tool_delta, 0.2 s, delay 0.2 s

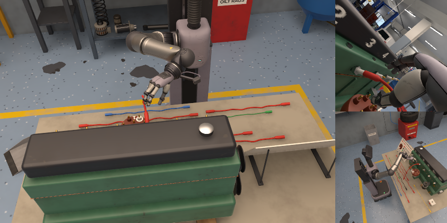R -77 743 759, -40 81 -44, -57 -59 -57, 57, tips 13 5 104, 20 74 106, 5 74 105, -9 34 56. Base. Camera 1102, -3 72 69, 100 4 0

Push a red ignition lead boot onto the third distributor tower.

R460455503502487462472t500514500i500485500m500488500r500500500 B500500500
